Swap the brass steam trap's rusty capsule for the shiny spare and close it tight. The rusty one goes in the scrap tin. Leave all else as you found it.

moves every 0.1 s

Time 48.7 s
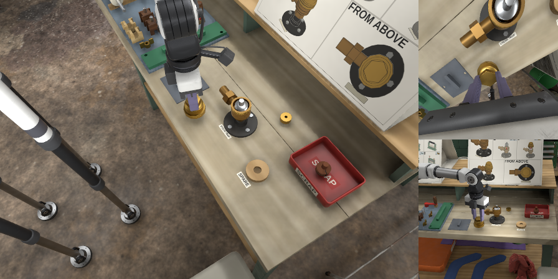C560 R481641360500600500526500403032e450584444

R501460499500447500500
R502462499500446500500e501484498
R506467498500446500500e502484495
R512473497500445500500e503486493
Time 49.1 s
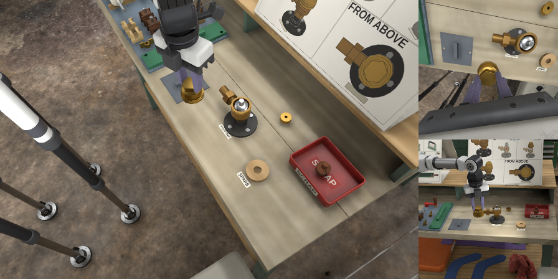C560 R482628360500600500580500440032e451577443

R520482496500445500500e504486490
R526491494499446500500
R532498493499446500500
R536501492500446500500
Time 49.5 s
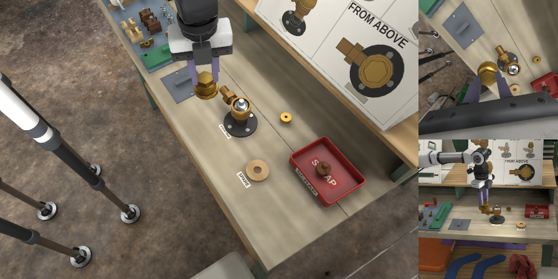C560 R492622357500600500598501521032e453573437

R538503491500446500500
R537504491500449499500
R530504494500458499500
R522502496500470499500
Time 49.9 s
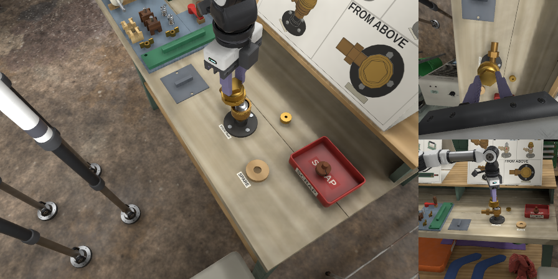C560 R505623354500600500566501575032e456572428

R511500498500484499500
R504499499500494500500
hold
hold
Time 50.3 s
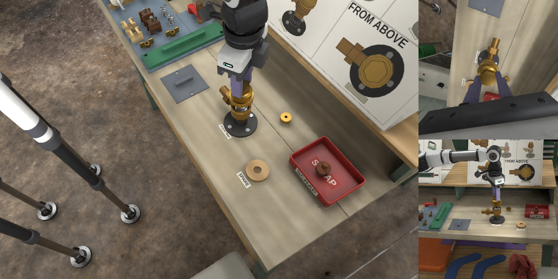C560 R509624353500600500549500587032e456572425

hold
R500505501497500501500
R500510502495500503500
R501512504493500504500
R502509505493500503500
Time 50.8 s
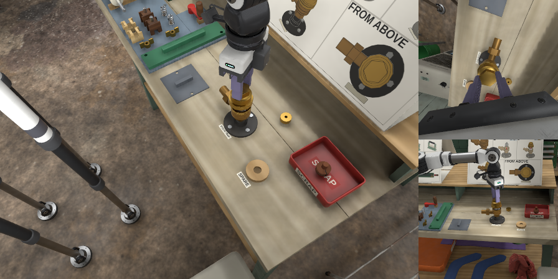C560 R509627353496600494549507587032e456575427

R502508504495500502500
R500506501
R498504497
R497502494501500500500
